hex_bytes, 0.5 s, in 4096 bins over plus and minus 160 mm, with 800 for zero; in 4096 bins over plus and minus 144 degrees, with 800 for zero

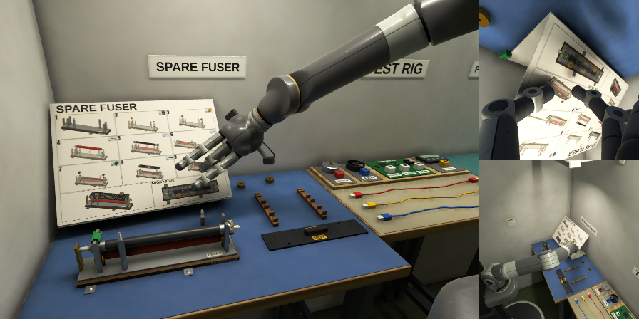R -66 315 706, -65 73 23, -41 -7 -91, 27, tips 0 -20 170, 30 125 157, 0 31 178, -30 120 161. Camera 440, 1 39 92, 100 -3 0

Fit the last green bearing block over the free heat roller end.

7FF8048018008008007BC800800800800800800800800800800800800
